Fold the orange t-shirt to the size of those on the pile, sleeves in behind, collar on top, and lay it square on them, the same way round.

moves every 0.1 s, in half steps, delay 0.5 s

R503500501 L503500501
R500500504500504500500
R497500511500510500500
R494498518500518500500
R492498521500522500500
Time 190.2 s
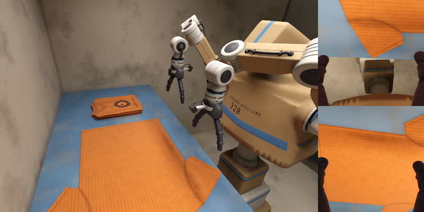C528 R526592451500600500542500409126t500426646i500574647e547518502 L551600383500600500458500591126t500575646i500426647e597524352

R491498524500524500500
R490500527501526502500
R490500530501528502500
R488500531500530500500
R487500533500532500500
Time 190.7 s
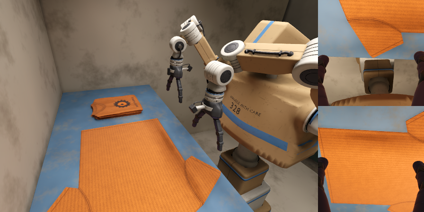C528 R524592454500600500532500405126t500426646i500574647e547519505 L551600383500600500458500591126t500575646i500426647e597524352

R487500533501532502500e508500516
R487500533501534502500e515494514
R487498533500534500500e514496512
R487498533500532500500e506502513
R486500532501532502500e501504513
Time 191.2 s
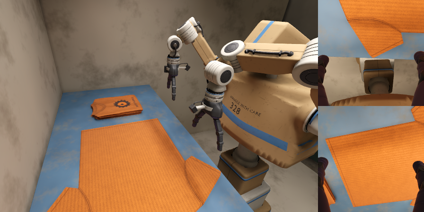C528 R521592461500600499510499400126t500426646i500574647e547521509 L551600383500600500458500591126t500575646i500426647e597524352

R488500531501532502500
R490500530500530500500
R490498527502526499500
R489498525503524501500
R492500521501522502500
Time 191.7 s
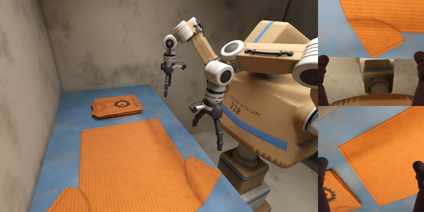C528 R517592470500600500480500402126t500426646i500574647e549521514 L550600383500600500458500591126t500575646i500426647e597524352

R494500520500520500500
R497498514500514500500
R500498504
hold
hold
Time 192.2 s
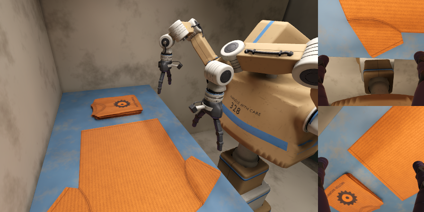C528 R513592478500600500455500411126t500426646i500574647e549523518 L550600383500600500458500591126t500575646i500426647e597524352

hold
hold
hold
R506498499
hold
hold
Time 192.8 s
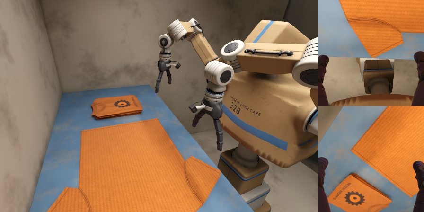C528 R513592479500600500450500414126t500426646i500574647e550523519 L551600383500600500458500591126t500575646i500426647e597524352

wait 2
B497495499
B492487497
B486478495
B482471493
B478465492
B474459490
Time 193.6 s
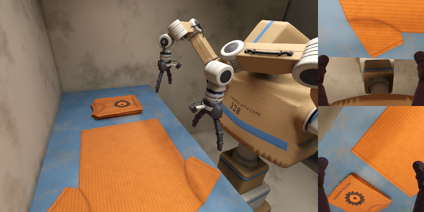C528 R513592479500600500449500414126t500426646i500574647e550523519 L550600383500600500458500591126t500575646i500426647e597524353

B471454489
B470453489
B470452489
B471454489
B473457490
